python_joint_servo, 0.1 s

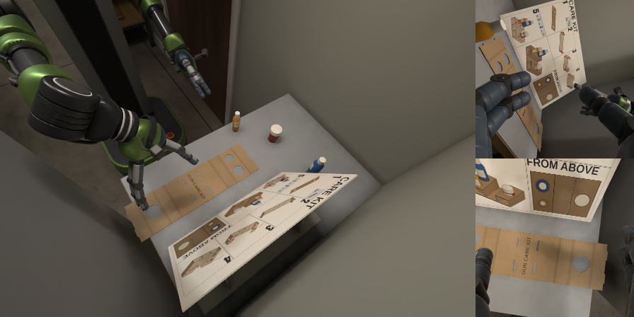R joints -9 38 62 40 -79 74, 772 -47 201, 48 7 -87, 23 -97 5, 126, tips 0 -76 146, 12 74 147, -12 74 147. L joints 2 -17 80 160 -67 -3, 520 185 156, 100 -9 -1, -2 -34 94, 49, tips 0 34 145, 12 -33 146, -12 -33 146. Torso joints 708. Base. Camera 1004 -68 687, -35 34 -88, 57 81 9
right.servo_j([-0.149, 0.665, 1.085, 0.705, -1.377, 1.287])
right.gripper.move(0.126)
right.move_thumb(0.000, -0.076, 0.146)
right.move_index(0.012, 0.074, 0.147)
right.move_middle(-0.012, 0.074, 0.147)
left.servo_j([0.039, -0.294, 1.403, 2.787, -1.165, -0.047])
left.gripper.move(0.049)
left.move_thumb(0.000, 0.034, 0.145)
left.move_index(0.012, -0.033, 0.146)
left.move_middle(-0.012, -0.033, 0.146)
torso.move(0.708)
base.move(0.000, 0.000, 0.000)

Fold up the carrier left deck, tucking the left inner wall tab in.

right.servo_j([-0.149, 0.664, 1.083, 0.705, -1.375, 1.286])
right.move_thumb(0.000, -0.075, 0.146)
left.servo_j([0.038, -0.293, 1.400, 2.788, -1.167, -0.049])
left.gripper.move(0.050)
torso.move(0.682)
